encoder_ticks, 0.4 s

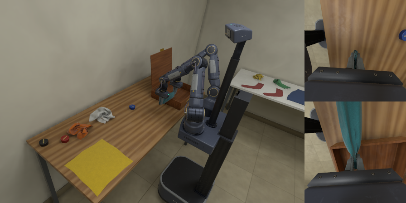R joints -3 26 6 114 -31 48 -59, 408 -182 146, -1 0 -100, 100 0 -1, 8. L joints -65 52 -56 108 29 50 -93, 409 56 145, 0 1 -100, 100 -1 0, 5. Torso joints 593. Base. Camera -206 1212 1006, 43 -71 -55, -81 -57 11
2018,2347,2114,3342,1694,2591,1376,8,1305,2640,1405,3271,2384,2611,994,5,593,0,0,2048

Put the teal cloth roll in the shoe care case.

2018,2347,2114,3342,1695,2591,1375,5,1305,2640,1405,3271,2384,2612,994,3,593,0,-9,2048
